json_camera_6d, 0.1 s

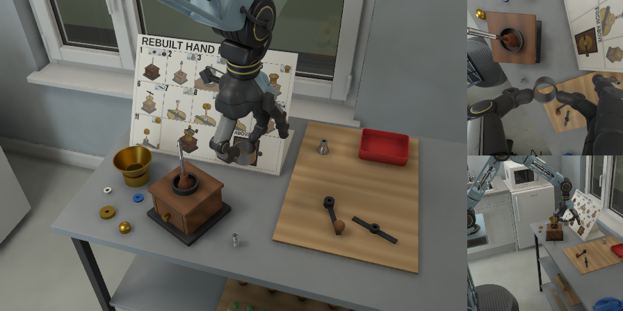R 22 -17 894, 2 75 66, 65 -51 56, 39, tips 0 -32 158, 30 97 176, 0 30 160, -30 95 176. Base. Camera 769, -3 -75 -66
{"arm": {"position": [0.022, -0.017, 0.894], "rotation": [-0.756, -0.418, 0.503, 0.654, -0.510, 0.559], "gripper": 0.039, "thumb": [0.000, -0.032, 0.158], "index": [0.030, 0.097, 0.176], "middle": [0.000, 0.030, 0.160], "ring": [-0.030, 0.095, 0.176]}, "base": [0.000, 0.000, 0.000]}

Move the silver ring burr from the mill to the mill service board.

{"arm": {"position": [0.063, 0.009, 0.919], "rotation": [-0.756, -0.418, 0.504, 0.654, -0.516, 0.554], "gripper": 0.024, "thumb": [0.000, -0.025, 0.155], "index": [0.030, 0.097, 0.176], "middle": [0.000, 0.018, 0.156], "ring": [-0.030, 0.095, 0.176]}, "base": [0.000, 0.000, 0.000]}
